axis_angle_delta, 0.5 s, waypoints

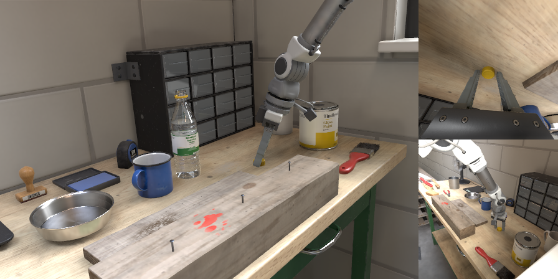R 530 318 17, 11 32 -94, -95 31 -1, 39. Camera -346 443 341, 96 0 -29, -2 -100 -7

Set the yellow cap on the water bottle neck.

position: 0.0 0.1 2.0; rotation: 0.20 0.24 0.95 1.6; gripper: 0.0
